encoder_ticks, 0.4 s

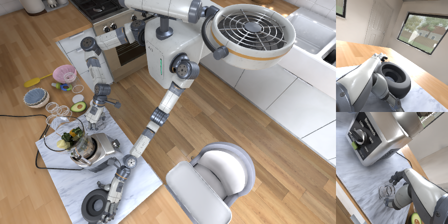R joints 78 29 -98 102 -141 65 -116, 490 -30 979, 6 -12 -99, 94 35 1, 49, tips 15 15 124, 24 78 125, 6 79 125, -10 40 66, -21 39 59. L joints 36 0 24 48 -68 -5 118, 688 312 970, 88 -23 -42, -35 -91 -23, 96, tips 15 36 106, 21 -129 107, 4 -130 108, -13 -130 105, -31 -125 83. Torso joints 681. Camera 478 535 1825, -34 -38 -86, -77 64 1
2939,2373,929,3204,440,2792,730,49,15,15,124,24,78,125,6,79,125,-10,40,66,-21,39,59,2454,2049,2322,2593,1280,1993,3393,96,15,36,106,21,-129,107,4,-130,108,-13,-130,105,-31,-125,83,681

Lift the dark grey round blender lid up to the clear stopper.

2940,2374,930,3204,441,2793,730,54,15,12,124,24,81,125,6,81,125,-10,40,65,-22,39,59,2454,2048,2323,2593,1279,1994,3393,96,16,36,106,21,-130,108,3,-131,108,-13,-130,105,-31,-125,83,681
